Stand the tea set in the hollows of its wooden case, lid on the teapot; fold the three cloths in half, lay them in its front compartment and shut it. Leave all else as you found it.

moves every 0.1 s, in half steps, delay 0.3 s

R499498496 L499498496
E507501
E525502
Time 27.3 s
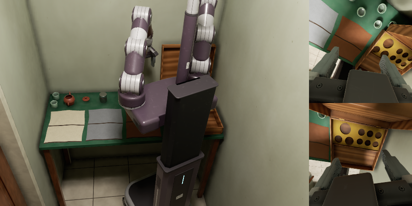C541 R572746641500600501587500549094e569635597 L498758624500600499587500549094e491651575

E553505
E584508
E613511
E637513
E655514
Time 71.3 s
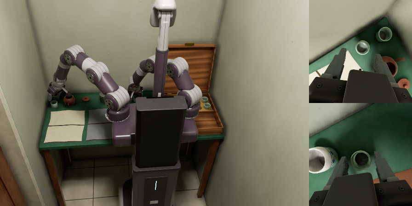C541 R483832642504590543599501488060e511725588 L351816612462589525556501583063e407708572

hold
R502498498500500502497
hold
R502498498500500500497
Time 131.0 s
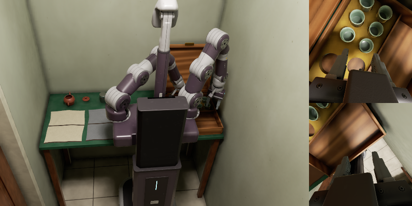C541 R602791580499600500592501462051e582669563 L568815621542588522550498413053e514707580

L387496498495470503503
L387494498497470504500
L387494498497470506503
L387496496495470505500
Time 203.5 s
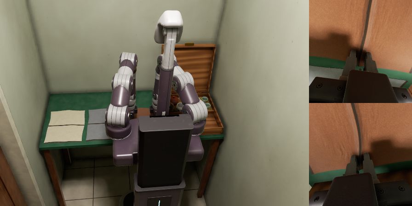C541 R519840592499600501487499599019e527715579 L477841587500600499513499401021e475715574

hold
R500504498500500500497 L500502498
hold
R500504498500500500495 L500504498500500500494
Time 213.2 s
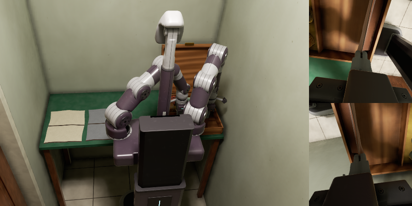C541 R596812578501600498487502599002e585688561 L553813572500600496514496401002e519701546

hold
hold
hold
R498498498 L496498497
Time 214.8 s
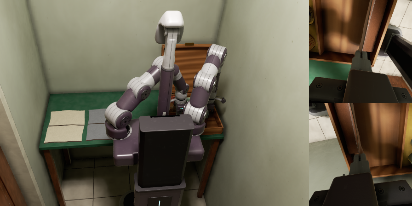C541 R595814581501600497487503599002e585690564 L553815574500600495514495401002e519703548

R495520522494500499500 L495520522496500499500
R495522522496500499500 L493520521496500499500
R495522522496500499500 L495522522496500499500
R495520522496500497500 L495522520494500499500
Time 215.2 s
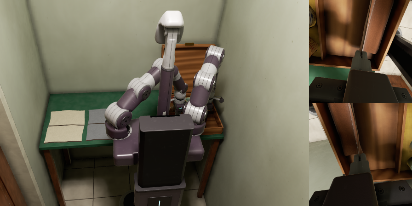C541 R594819586502600492487508599002e585695569 L552820579501600491514491401002e519709553

R495520522494500497500 L495522522494500497500
R495520522494500499500 L495520522496500497500
R495520522496500499500 L495520522496500499500
R497520522496500499500 L495520522496500499500
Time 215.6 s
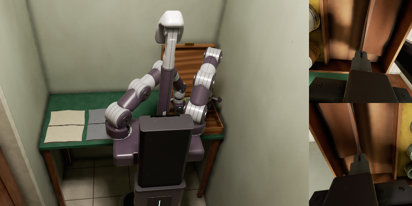C541 R594824591502599489487511599002e584701575 L551825584501599487514487402002e519715557

R497520522496500499500 L495520522496500499500
R495520522496500499500 L495520522494500499500
R495520522496500497500 L495520522494500499500
R495518520496500497500 L495518520496500497500
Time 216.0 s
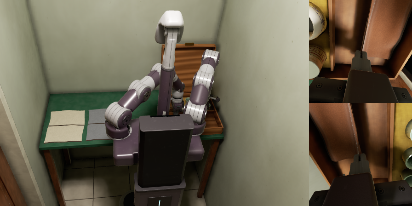C541 R593829596502599485487515598002e583707579 L551830589502599483513483402002e518722561

R496514518496500499500 L494516515498500498500
R496508512 L495510509498500500500
R497504506498500500500 L497506506
hold
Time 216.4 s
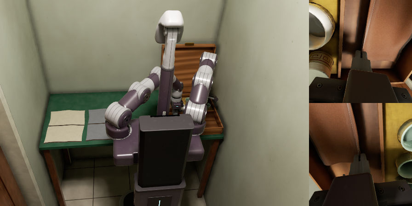C541 R592833600503598482487519597002e582713583 L550834594502598480513479403002e516730565

R500500498
L498498498
hold
R498498498500500500512 L498498498500500500512
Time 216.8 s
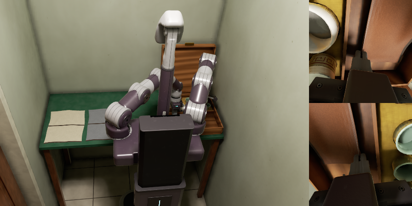C541 R592835602503598480487520597002e582716585 L550836595502598479513479403002e516733566

hold
hold
hold
R498496500
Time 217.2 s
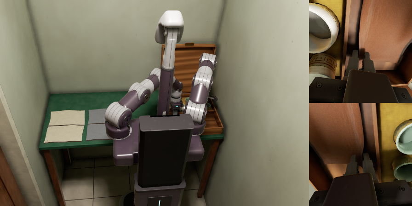C541 R592835602503598480487520597015e582716585 L550836595502598479513479403013e516733566

R498492500 L498492498
R498486498 L498486498
R499474496 L498474498
R499464496502500500505 L498464498500500500505
R496454497506500501500 L497454495506500501500
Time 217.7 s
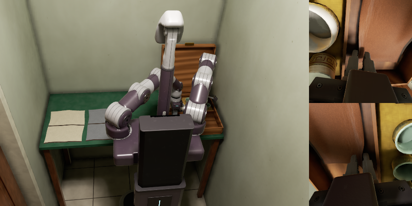C541 R592834602503598480487520597014e582715585 L550835595502598479513479403014e516733566

R495450493510500501508 L495450493512500502508
R493448491516500502500 L493448491516500500500
R491450491518498502507 L491450489518500500507
R491454491518500502500 L491454491520500503500
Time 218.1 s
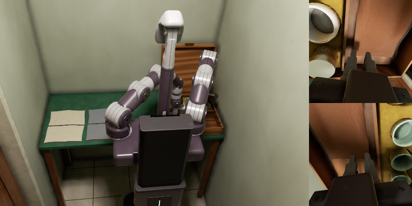C541 R592826602503599483487517598027e581709582 L549827595502598482513482403027e515726565

R493460493516500502500 L493460493518500502500
R495470493510500501500 L495470493512500504500
R497482495506500501500 L497480495506500503500
R496492497
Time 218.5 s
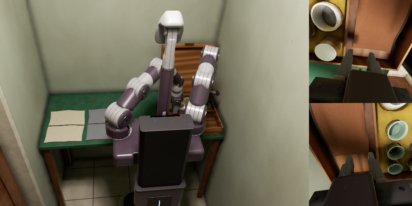C541 R590817600501600496487504599034e580698574 L548818593501600495513495401034e515712559

L498496498502500500500
hold
hold
hold
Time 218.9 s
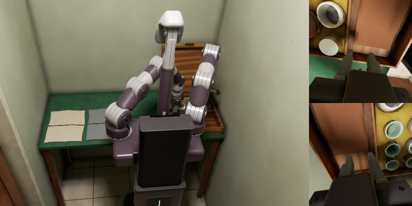C541 R590814600501600500487500599034e580694571 L548814593500600499514499401034e514708556

hold
R490498497 L488500498
R477498495 L474500496
R454496494 L453498491
R435496491502500500503 L435498489500500498503
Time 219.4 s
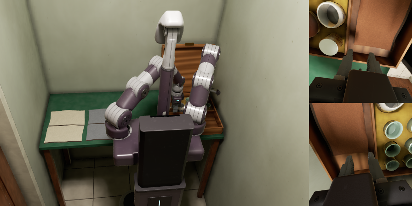C541 R590814600501600500487500599034e580694571 L548814593500600500513500401034e514707556

R417498486 L417500488
R407500485 L407500487
R403500487 L403498487
R403500485 L403498487500500502500
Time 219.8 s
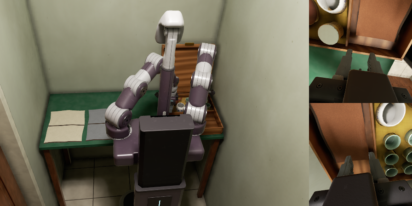C541 R579814599501600500487500599037e574693571 L537815592501600500513500401037e510704557

R403498485 L403500487
R403498485 L403500487
R401500486 L403500485
R401500486 L403500487
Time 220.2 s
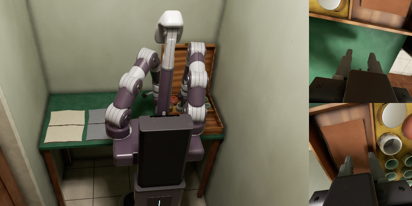C541 R559814596501600501487500599037e561692571 L517815590501600500513500401037e500698558

R403498487 L401500486
R403498487 L401500486
R403500487 L403500487
R403500485 L403500487
